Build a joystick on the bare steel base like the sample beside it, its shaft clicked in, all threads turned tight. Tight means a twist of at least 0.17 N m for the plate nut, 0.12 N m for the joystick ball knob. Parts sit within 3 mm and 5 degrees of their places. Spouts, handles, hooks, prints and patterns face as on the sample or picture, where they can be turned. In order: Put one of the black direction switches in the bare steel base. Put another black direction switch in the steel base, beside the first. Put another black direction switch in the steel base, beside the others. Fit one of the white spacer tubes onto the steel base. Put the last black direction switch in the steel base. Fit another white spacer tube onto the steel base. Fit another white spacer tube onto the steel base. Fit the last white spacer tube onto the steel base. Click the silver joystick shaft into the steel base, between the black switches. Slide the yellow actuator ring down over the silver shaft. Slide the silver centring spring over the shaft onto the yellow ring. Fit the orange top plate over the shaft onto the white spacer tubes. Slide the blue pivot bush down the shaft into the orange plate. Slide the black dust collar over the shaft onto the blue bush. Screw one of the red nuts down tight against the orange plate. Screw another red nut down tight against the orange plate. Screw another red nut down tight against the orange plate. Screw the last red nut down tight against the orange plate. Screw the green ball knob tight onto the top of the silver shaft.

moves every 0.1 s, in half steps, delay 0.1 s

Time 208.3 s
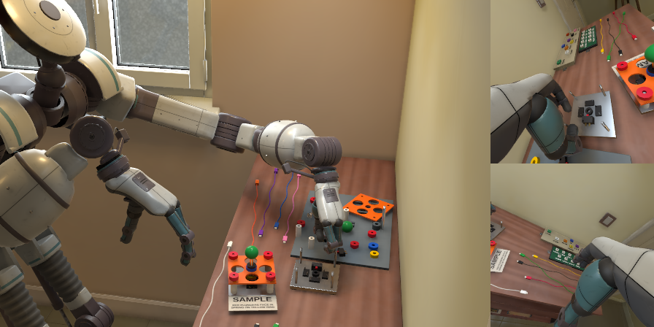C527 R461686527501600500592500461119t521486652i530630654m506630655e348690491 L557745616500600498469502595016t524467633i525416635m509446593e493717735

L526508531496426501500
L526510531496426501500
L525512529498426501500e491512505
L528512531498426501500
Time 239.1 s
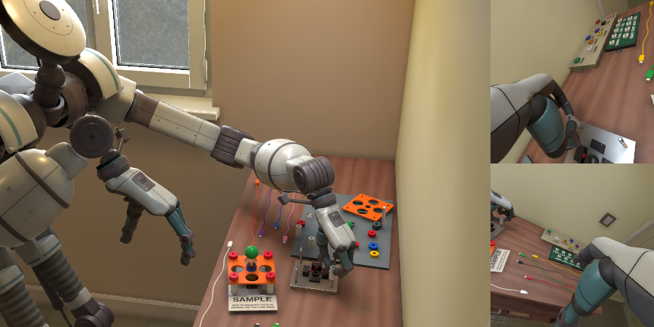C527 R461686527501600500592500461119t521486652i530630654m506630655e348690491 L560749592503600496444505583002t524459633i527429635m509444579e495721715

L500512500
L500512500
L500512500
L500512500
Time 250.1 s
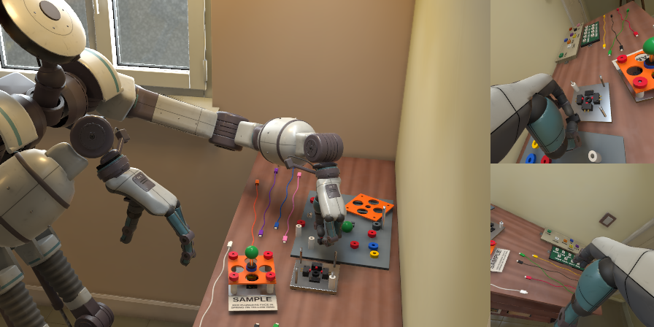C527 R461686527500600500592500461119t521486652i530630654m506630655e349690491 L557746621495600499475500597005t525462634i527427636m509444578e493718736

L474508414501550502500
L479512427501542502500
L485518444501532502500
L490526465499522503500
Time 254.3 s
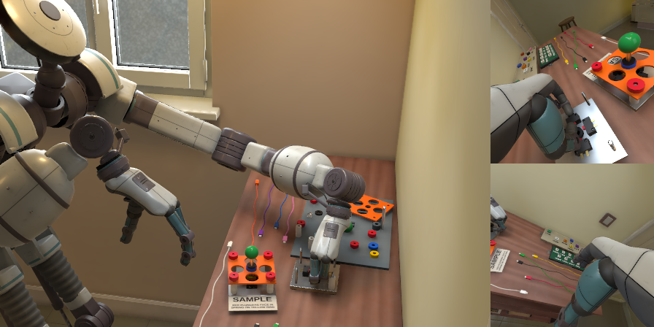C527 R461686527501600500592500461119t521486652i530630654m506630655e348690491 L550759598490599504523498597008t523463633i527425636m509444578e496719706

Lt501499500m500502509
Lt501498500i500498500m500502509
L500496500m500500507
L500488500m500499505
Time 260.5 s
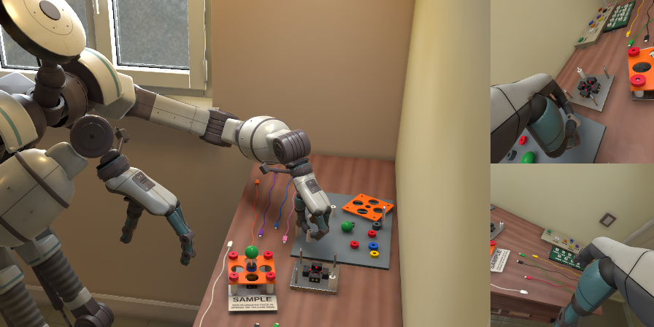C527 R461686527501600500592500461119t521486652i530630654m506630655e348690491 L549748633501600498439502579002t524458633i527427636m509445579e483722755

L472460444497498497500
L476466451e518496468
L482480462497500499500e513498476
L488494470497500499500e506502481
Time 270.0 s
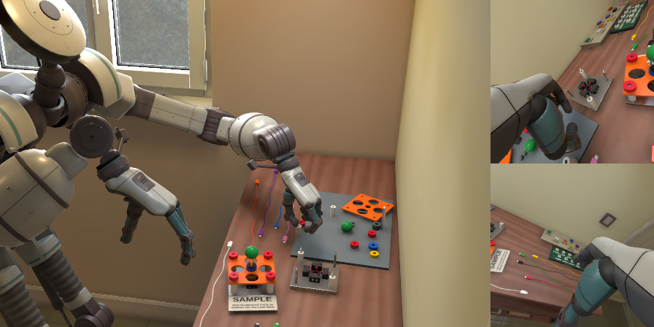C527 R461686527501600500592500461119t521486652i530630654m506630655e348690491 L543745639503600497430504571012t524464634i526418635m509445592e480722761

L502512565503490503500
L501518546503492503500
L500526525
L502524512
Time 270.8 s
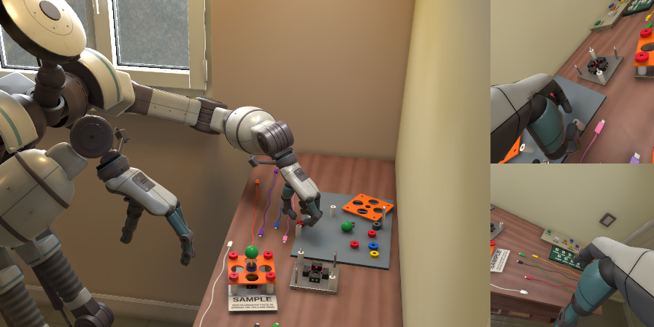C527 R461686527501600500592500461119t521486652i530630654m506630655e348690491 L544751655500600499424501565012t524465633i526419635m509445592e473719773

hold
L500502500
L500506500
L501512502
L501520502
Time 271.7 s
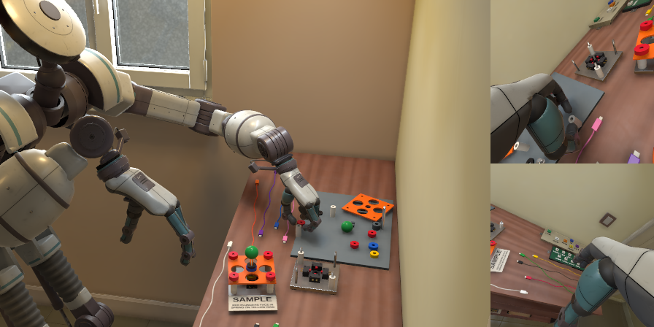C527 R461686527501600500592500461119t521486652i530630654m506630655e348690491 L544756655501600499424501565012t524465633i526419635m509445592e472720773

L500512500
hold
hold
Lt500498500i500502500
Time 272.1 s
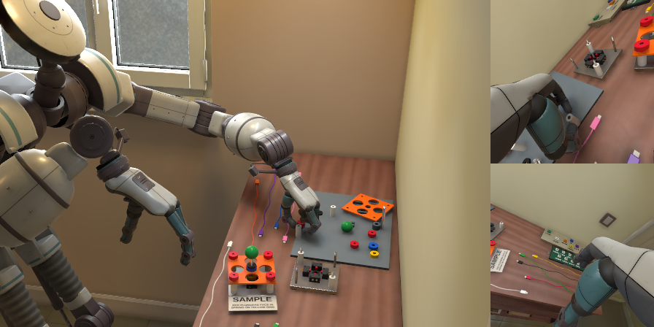C527 R461686527501600500592500461119t521486652i530630654m506630655e348690491 L544758655501600499424501565012t524465633i526419635m509445592e472721773

Lt500495500i500505500
hold
Li501505500
Li501505500
Li500505500
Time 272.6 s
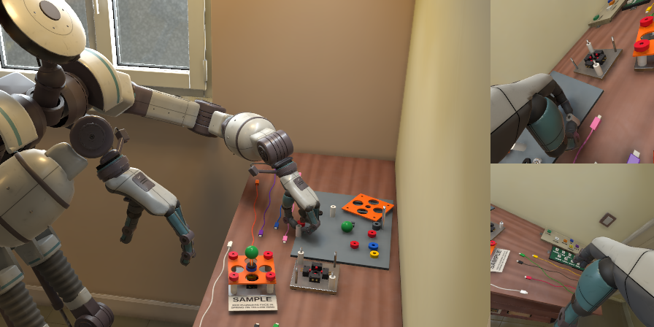C527 R461686527501600500592500461119t521486652i530630654m506630655e348690491 L544758655501600499424501565005t524460633i526424636m509445592e472721773

Lt500498500i500505500
Lt500501500i500501500
Lt501499499i501502499m500500499
Lt501496498i501503498m500501496
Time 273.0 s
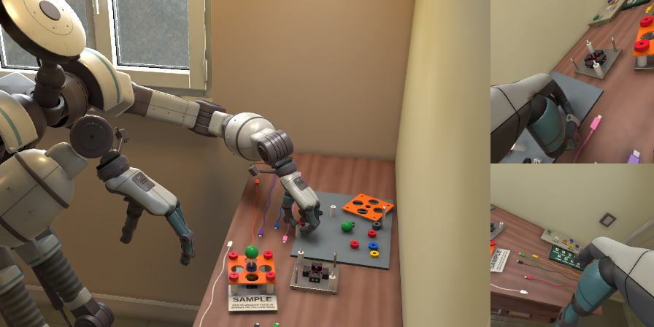C527 R461686527501600500592500461119t521486652i530630654m506630655e348690491 L544758655501600499424501565003t524461634i527428636m509445592e472721773

hold
Lt500495498i500504498m500500496
Lm500500496
Lm500500496
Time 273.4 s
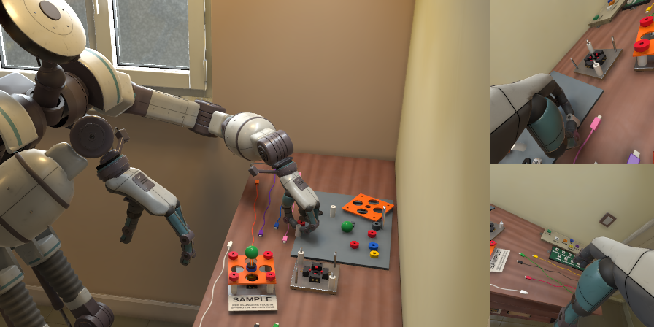C527 R461686527501600500592500461119t521486652i530630654m506630655e348690491 L544758655501600499424501565001t524459633i527428635m509446588e472721773

Lm500500496
Lm500500496
L500496500
L500486500m500500496
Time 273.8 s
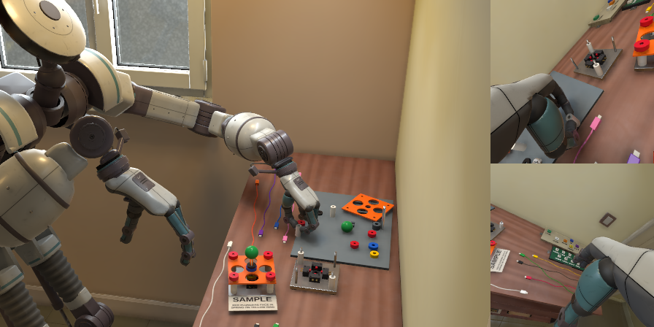C527 R461686527501600500592500461119t521486652i530630654m506630655e348690491 L544758655501600499424501565001t524459633i527428635m509446583e472721773

L501474497
L504464492
L510458480500502500500m500498498
L521458463499504498500
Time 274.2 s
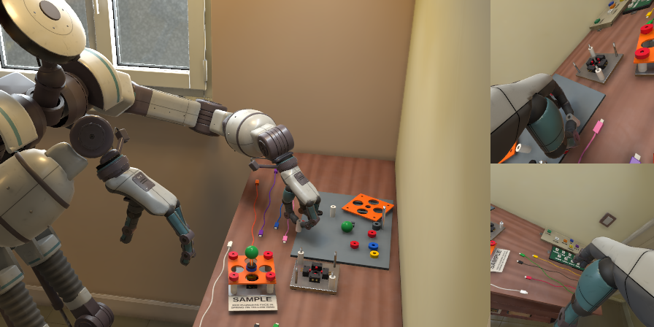C527 R461686527501600500592500461119t521486652i530630654m506630655e348690491 L544752654501600499424501565001t524459633i527428635m509446579e473720772

L533460442497506499500
L541462424497508497500
L546462414499510496500
L548464407499512496500e551496410
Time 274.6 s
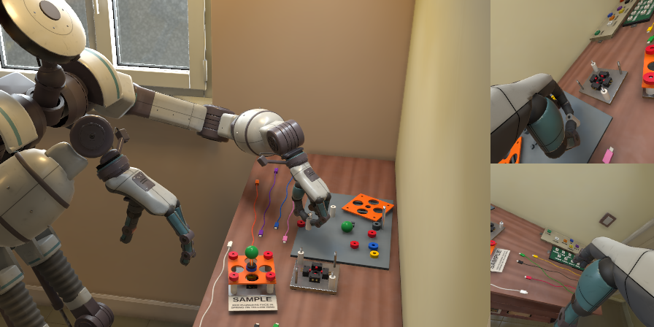C527 R461686527501600500592500461119t521486652i530630654m506630655e348690491 L551744642502600498427503569002t524459633i527428635m509444578e480721762

L548466407497510497500e547492411
L545470416496508495500e539492417
L538480427496508495500e527494427
L534488439498508494500
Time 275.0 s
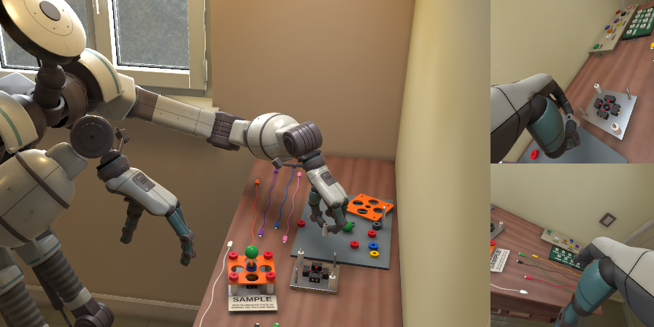C527 R461686527500600500592500461119t521486652i530630654m506630655e349690491 L560738624503600496432505574002t524459633i527428635m509444578e489719743

L527502455
L517516469499502498500
L509524482497502499500
L504522494
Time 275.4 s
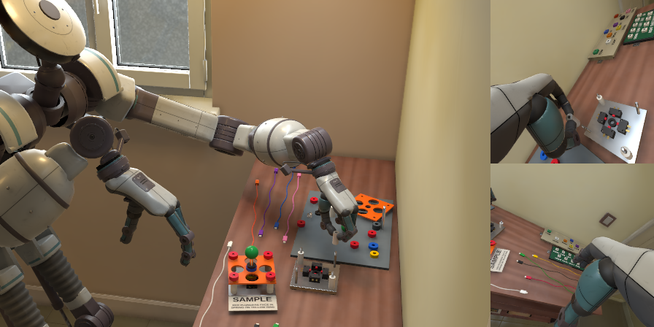C527 R461686527500600500592500461119t521486652i530630654m506630655e348690491 L565739615505600495435506576002t524459633i527428635m509444578e493719733

L501516502
hold
hold
hold
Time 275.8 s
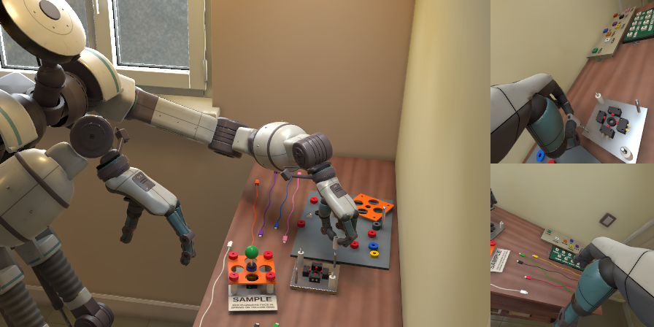C527 R461686527501600500592500461119t521486652i530630654m506630655e348690491 L565742615505600494435508576002t524459633i527428635m509444578e492721733

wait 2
L499502498
L499504498
L499508498
L500510500
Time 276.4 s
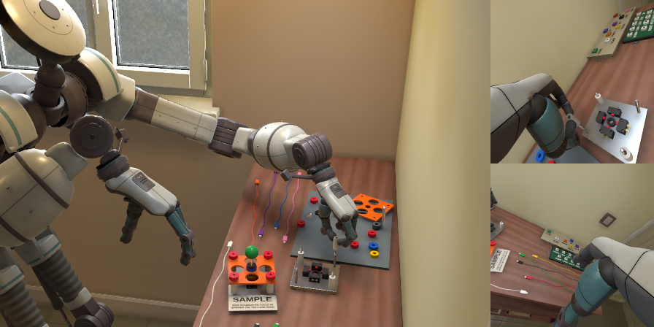C527 R461686527501600500592500461119t521486652i530630654m506630655e348690491 L565742615505600494435508576002t524459633i527428635m509444578e492721733

L500510500
L500508500
L502506499
L500506500
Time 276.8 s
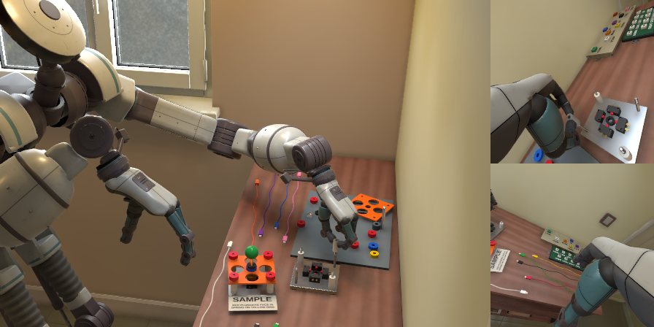C527 R461686527501600500592500461119t521486652i530630654m506630655e348690491 L565744615505600494435508576002t524459633i527428635m509444578e491722733

L500508500
L500510500
L500512500
L500512500
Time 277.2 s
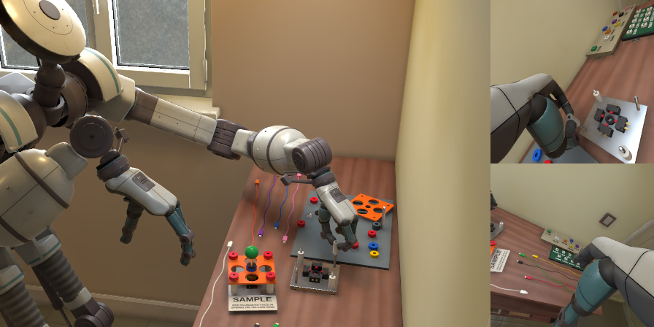C527 R461686527501600500592500461119t521486652i530630654m506630655e348690491 L565745615505600494435508576002t524459633i527428635m509444578e491722733

L500514500
L500514500
L500514500
L500512500
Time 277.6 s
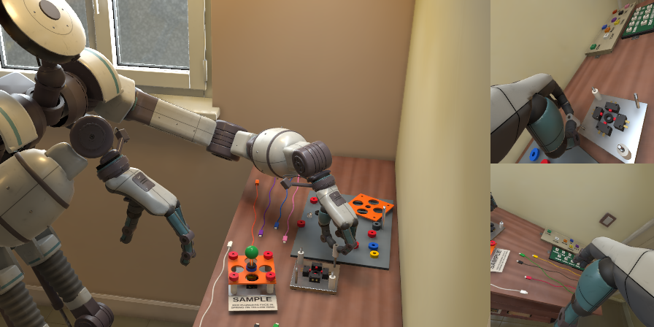C527 R461686527501600500592500461119t521486652i530630654m506630655e348690491 L565748615505600494435508576002t524459633i527428635m509444578e490723733

L500512500
L500512500
L500512500
L500512500
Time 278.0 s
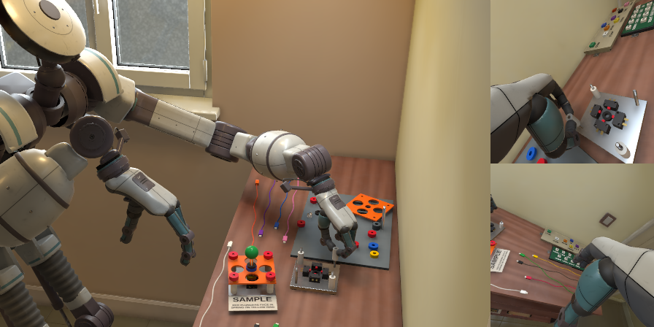C527 R461686527501600500592500461119t521486652i530630654m506630655e348690491 L565751615505600494435508576002t524459633i527428635m509444578e490725733

L500512500t501497500i501505498
L500512500
L500512500
L500514500
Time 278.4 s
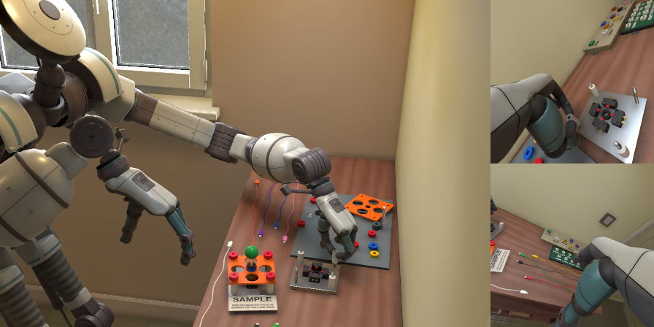C527 R461686527501600500592500461119t521486652i530630654m506630655e348690491 L565753615505600494435508576003t524459633i527429635m509444578e489725733

L500514500
L498512501
L498510501
L500508500
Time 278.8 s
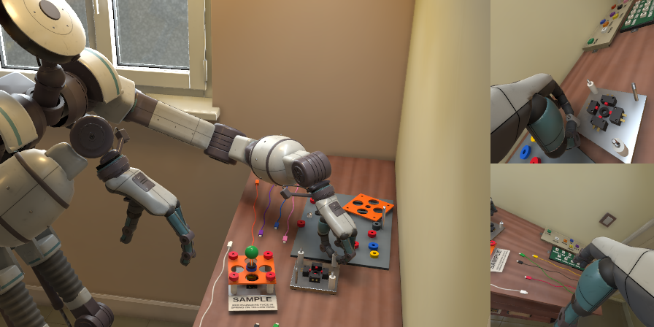C527 R461686527501600500592500461119t521486652i530630654m506630655e348690491 L565755615505600494435508576002t524459633i527429635m509444578e489727733

L500506500
L500506500
L500506500
L500508500
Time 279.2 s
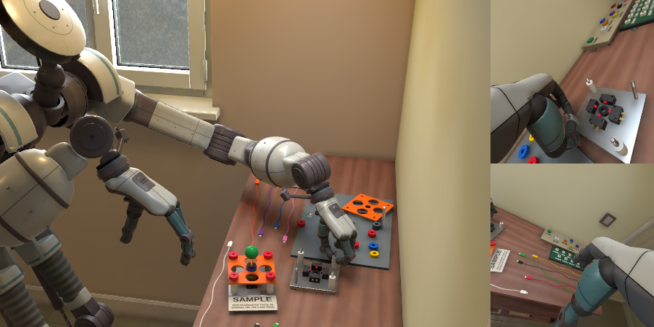C527 R461686527501600500592500461119t521486652i530630654m506630655e348689491 L565757615505600494435508576002t524459633i527429635m509444578e488727733

hold
hold
L500500500
hold
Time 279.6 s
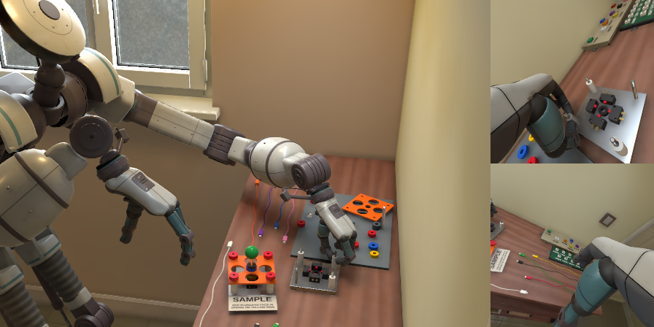C527 R461686527501600500592500461119t521486652i530630654m506630655e348690491 L565757614505600494435508576002t524459633i527429635m509444578e488727733

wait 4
Lt500498499i500502499
Lt500499500i500501500
Lt500501500i500499500
hold
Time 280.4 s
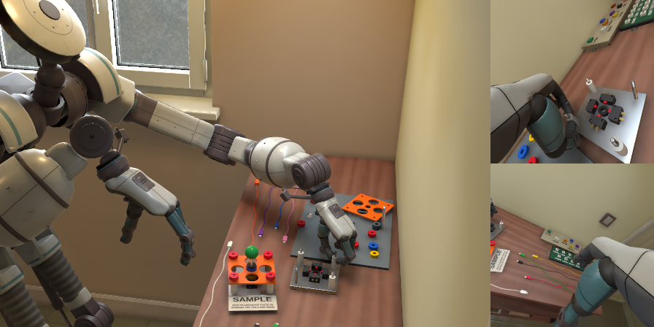C527 R461686527501600500592500461119t521486652i530630654m506630655e348690491 L565757614505600494435508576003t524459633i527428635m509444578e488727733

Lt500502500i500499500
Li500499500
Lt500503500i499497500
Li500497500
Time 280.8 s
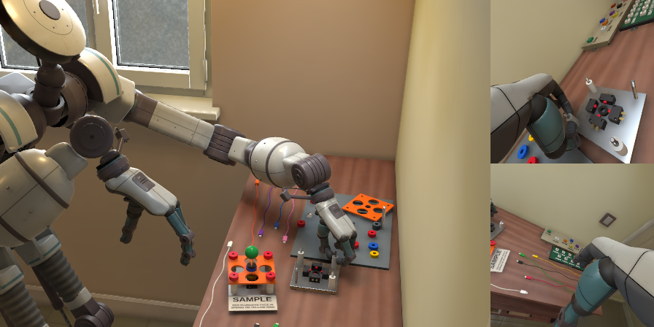C527 R461686527501600500592500461119t521486652i530630654m506630655e348690491 L565757614505600494435508576005t524461634i527427635m509444578e488727733

Li499497500m500501503
Lt501499500i500498500m500502508
L500496500m500502509
L500488500t500498500i500499500m500501509
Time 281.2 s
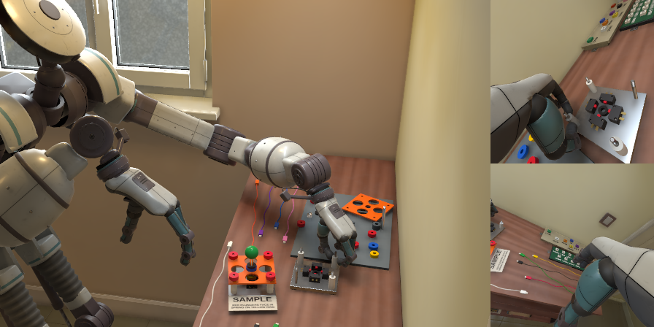C527 R461686527501600500592500461119t521486652i530630654m506630655e348690491 L565757614505600494435508576008t524463634i526424635m509445581e488727733

L499476503m499500507
L499462504
L500456513m500499503
L504456528503498501500
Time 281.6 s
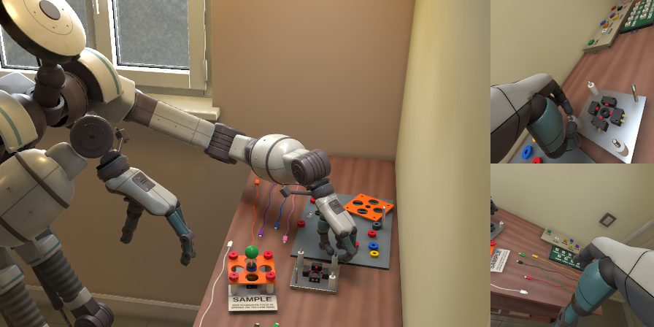C527 R461686527501600500592500461119t521486652i530630654m506630655e348690491 L565753615505600494435508576007t524461634i526423635m508446591e489726733

L505466551503494501500t500503500i499497500
L507472574501492502500t500504500i499496500
L508484590501492504500
L511488604501492504500
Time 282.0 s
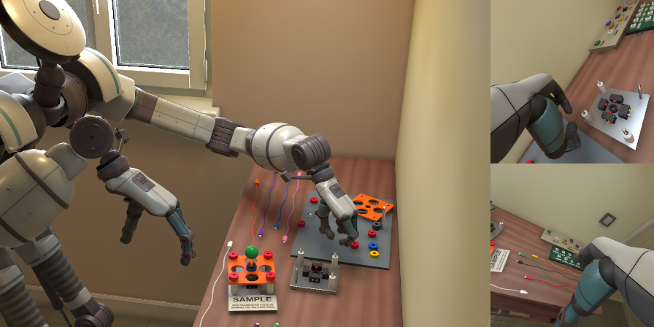C527 R461686527501600500592500461119t521486652i530630654m506630655e348690491 L566745624505600496433507574010t524463633i526420636m509445592e489722740

L510494609501490504500
L512496612501490504500e473476581
L509498611503490503500
L512498612503490503500
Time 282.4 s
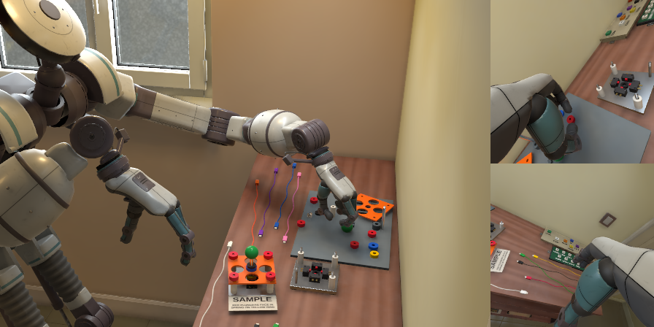C527 R461686527501600500592500461119t521486652i530630654m506630655e348689491 L568744645503600496428505570013t524465633i526419636m509445592e484719755

L509502609503490503500
L509506605501490504500
L510508596501492502500
L509514581503494501500
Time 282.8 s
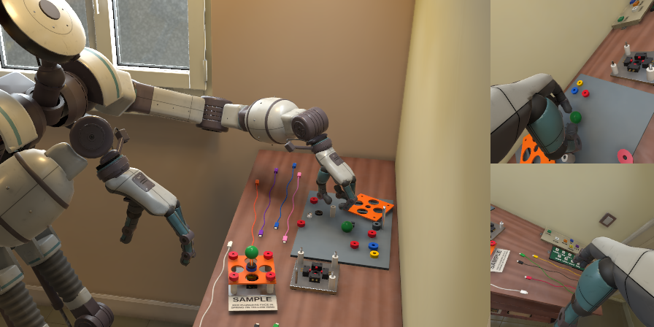C527 R461686527501600500592500461119t521486652i530630654m506630655e348689491 L570744667502600498424502564013t524465633i526419636m509445592e478714770

L508518565503494501500
L504526543
L500530525501498502500
L500526511
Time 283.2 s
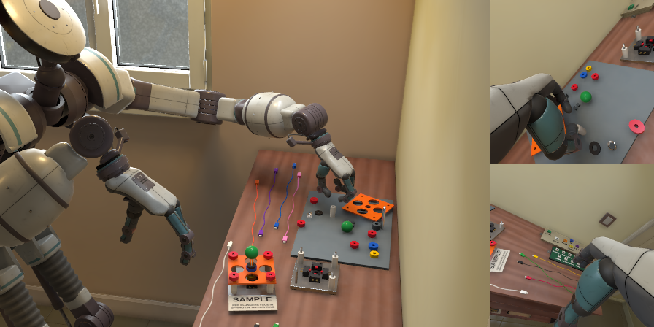C527 R461686527501600500592500461119t521486652i530630654m506630655e348689491 L572747681501600499421501561013t524465633i526419636m509445592e473712778

L501516504
hold
L499502498
L499500498
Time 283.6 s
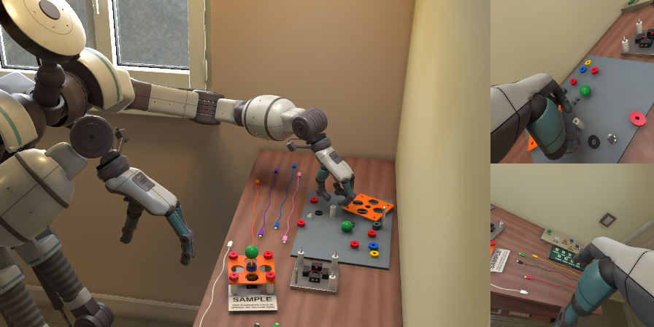C527 R461686527501600500592500461119t521486652i530630654m506630655e348689491 L572751683501600499421501561013t524465633i526419636m509445592e472713779

hold
hold
L502506499
L502512499
L502520499
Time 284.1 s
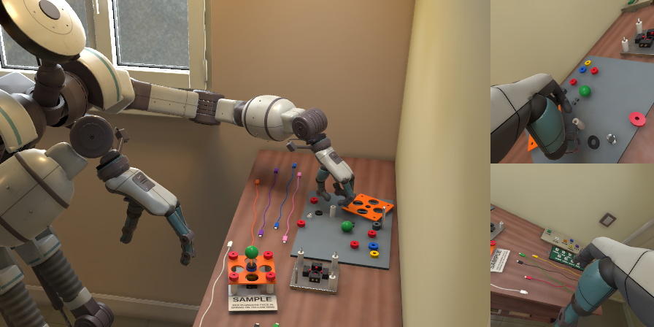C527 R461686527501600500592500461119t521486652i530630654m506630655e348689491 L572751682501600499421501561013t524465633i526419636m509445592e472713778

L500522500
L500522500e499500503
L500520500
L501514502
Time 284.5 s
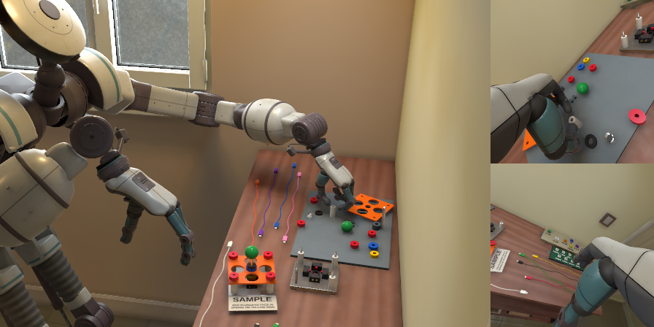C527 R461686527501600500592500461119t521486652i530630654m506630655e348689491 L572755682500600499421501561013t524465633i526419636m509445592e471714778

L500510500
hold
hold
L500500500t500498500i500502500
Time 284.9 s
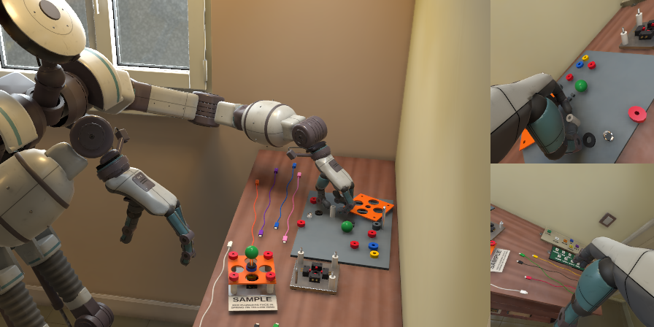C527 R461686527501600500592500461119t521486652i530630654m506630655e348690491 L572758682500600499421501561013t524465633i526419636m509445592e471715778

Lt500495500i501505500
Li501505500
Li501505500
Li500505500
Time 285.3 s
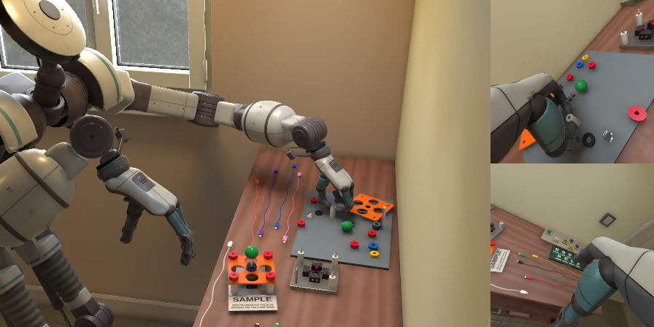C527 R461686527501600500592500461119t521486652i530630654m506630655e348690491 L572758682501600499421501561006t524461633i527423636m509445592e471715778

Lt500499500i500505500
Lt500498500i500505500
Lt500500499i500501499
Lt501498498i501502498m500500497
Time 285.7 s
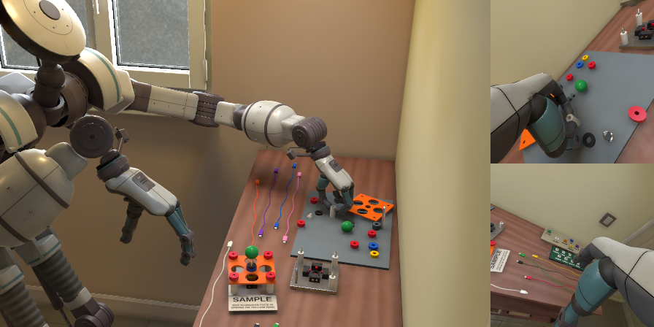C527 R461686527501600500592500461119t521486652i530630654m506630655e348690491 L572758682501600499421501561004t524460634i527427636m509445592e471715778

Lt501497498i501503498m500501496
Lt501495498i501505498
Lm500500496
Lm500500496
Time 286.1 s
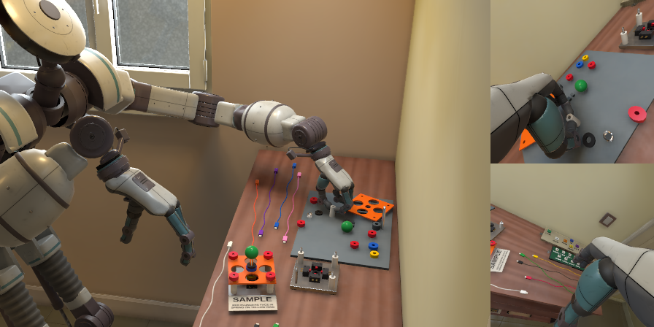C527 R461686527501600500592500461119t521486652i530630654m506630655e348690491 L572758682501600499421501561002t524460633i527428635m509446589e471715778

Lm500500496
Lm500500496
hold
L500496500m500500496
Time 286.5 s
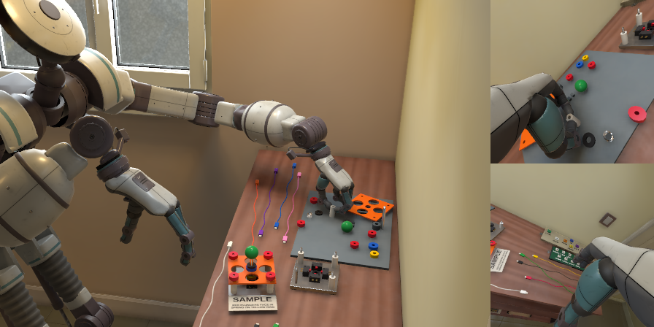C527 R461686527501600500592500461119t521486652i530630654m506630655e348690491 L572758682501600499421501561002t524460633i527428635m509446584e471715778

L500488500
L499478498m500499497
L497468492
L493462479500504500500
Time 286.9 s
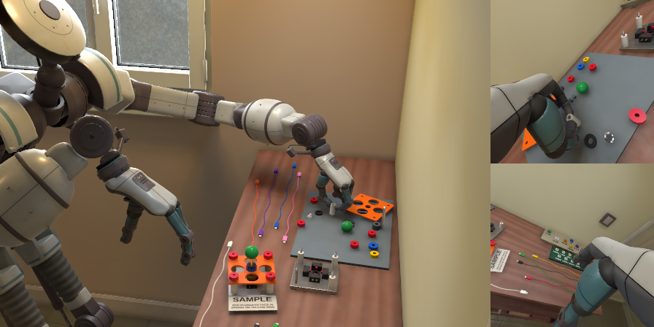C527 R461686527501600500592500461119t521486652i530630654m506630655e348690491 L572755682501600499421501561003t524460633i527428635m509445580e471714778

L484464461500508500500
L477472440500514500500
L471476423500516500500
L466476410500518500500
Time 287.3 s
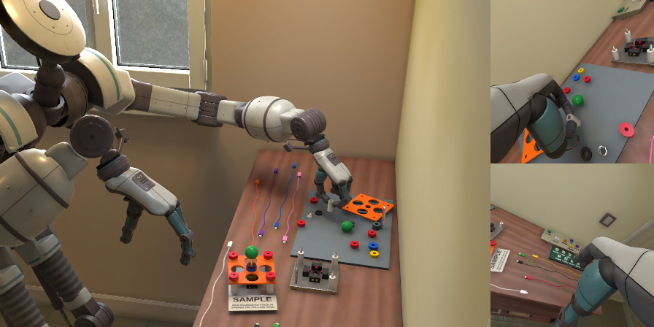C527 R461686527501600500592500461119t521486652i530630654m506630655e348690491 L569748673501600499425501567003t524460633i527428635m509445580e474714776

L461476401500520500500
L461478395497522499500
L461480395497524499500e531510445
L459480396497524499500e531508443
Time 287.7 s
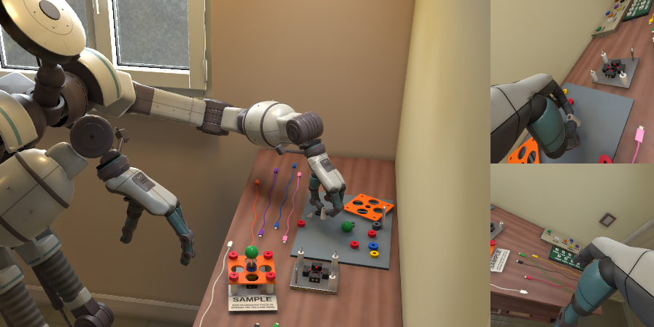C527 R461686527500600500592500461119t521486652i530630654m506630655e348690491 L561744654502600499435502576003t524460633i527428635m509445580e479717766

L459480396500522500500e531508436
L459484396500522500500e529512431
L461482395497522499500e528510429
L459486396497522499500e527508427
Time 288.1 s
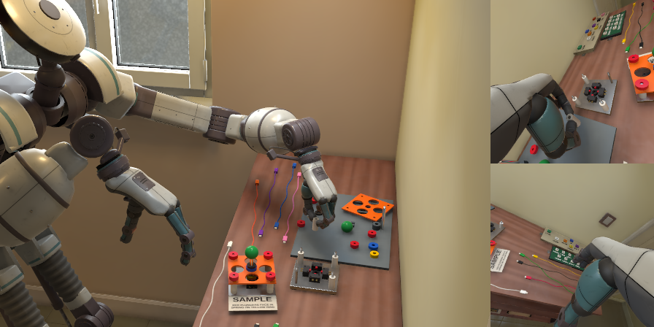C527 R461686527500600500592500461119t521486652i530630654m506630655e348689491 L553740633502600498448503586003t524460633i527428635m509445580e486718753

L460484393497522499500
L460488397497522499500
L464488402497520499500
L466496414500518500500
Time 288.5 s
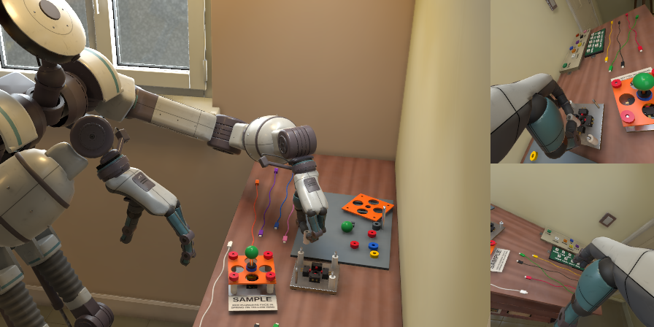C527 R461686527500600500592500461119t521486652i530630654m506630655e348689491 L544737612503600496462504592003t524460633i527428635m509445580e491720738

L472498427500516500500
L478508444499512498500
L487518462497508499500
L491524480
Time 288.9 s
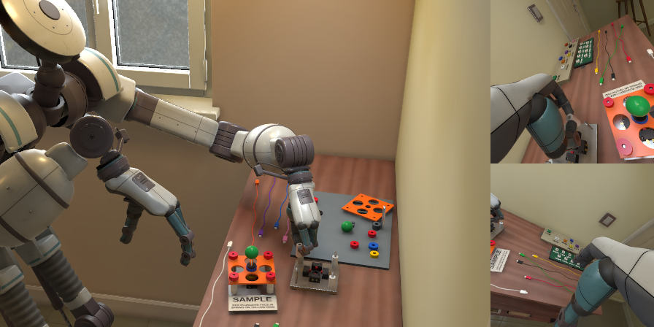C527 R461686527501600500592500461119t521486652i530630654m506630655e348689491 L539738598503600496471504596003t524460633i527428635m509445580e493721725

L495524493500502500500
L499518498
hold
hold
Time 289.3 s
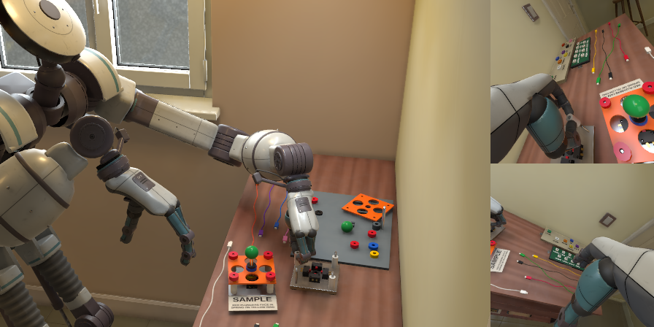C527 R461686527501600500592500461119t521486652i530630654m506630655e348689491 L538742596503600496473505596003t524460633i527428635m509445580e492723723

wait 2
L498502501
L498504501
L498508501
L500508500
